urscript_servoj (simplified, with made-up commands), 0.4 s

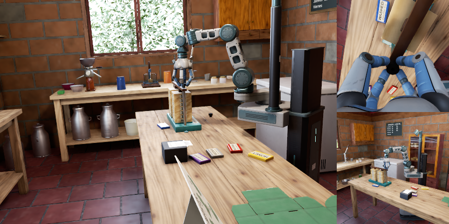R joints -62 40 10 93 -1 76 170, 476 293 306, 0 0 -100, -83 -56 0, 27, tips 0 -23 156, 23 0 156, 0 23 157, -23 0 156. Torso joints 595. Base. Camera -838 1658 567, 71 -66 -22, -69 -72 -5
servoj([-1.0906, 0.6901, 0.1747, 1.6286, -0.0119, 1.3337, 2.9652])
rq_move(212)
set_thumb([0.000, -0.023, 0.156])
set_index([0.023, 0.000, 0.156])
set_middle([0.000, 0.023, 0.157])
set_ring([-0.023, 0.000, 0.156])
set_torso([0.595])
set_base([0.000, 0.000, 0.0000])

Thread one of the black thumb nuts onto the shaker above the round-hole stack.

servoj([-1.0169, 0.5932, 0.1492, 1.6618, -0.0171, 1.3279, 2.4003])
rq_move(183)
set_thumb([0.000, -0.032, 0.157])
set_index([0.030, 0.000, 0.157])
set_middle([0.000, 0.032, 0.158])
set_ring([-0.033, 0.000, 0.157])
set_base([0.000, 0.000, 0.0001])
